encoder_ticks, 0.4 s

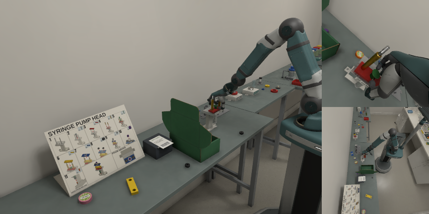R joints 77 20 126 -6 1, 190 -491 156, 2 -5 -100, 21 -98 5, 23, tips 17 21 107, 17 73 108, 6 44 73. Torso joints 638. Base. Camera 1136 545 763, -44 -81 -39, -87 50 -4
2924,2274,3477,1984,2061,23,17,21,107,17,73,108,6,44,73,638,0,0,2048

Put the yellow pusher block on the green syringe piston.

2924,2246,3474,2015,2061,23,17,20,106,17,73,108,6,44,74,638,0,0,2048
